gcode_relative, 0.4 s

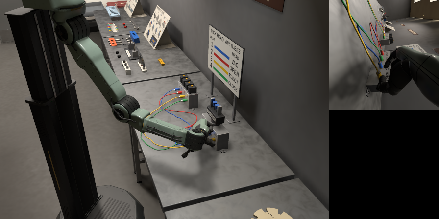R 669 128 948, 43 59 -69, -61 75 26, 16, tips 23 31 129, 25 80 130, 8 53 81, -14 49 73. Base. Camera 956 -1050 1862, -34 78 -53, 92 38 -4

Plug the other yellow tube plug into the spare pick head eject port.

G91 G1 X-45.4 Y-35.4 Z43.2 A0.5 B-0.9 C-2.7 S14.9
M100 (thumb) -0.6 2.2 0.2
M100 (index) -1.4 -1.1 0.1
M100 (middle) 0.0 -1.5 6.0
M100 (ring) 0.1 -0.2 2.8
